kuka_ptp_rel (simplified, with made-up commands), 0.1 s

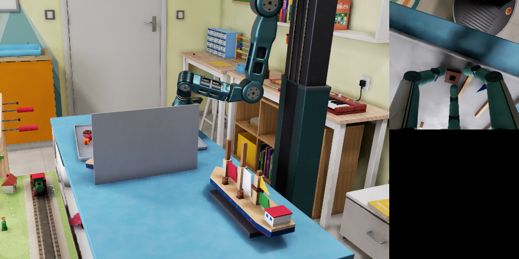R joints 6 -1 106 -40 -100 -102, 367 -99 20, 0 1 -100, 6 100 1, 43, tips 0 -29 152, 26 15 152, -26 15 152. Torso joints 722. Base. Camera 690 1544 624, -21 -92 -34, -98 21 3

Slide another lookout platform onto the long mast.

GRIP(34.2)
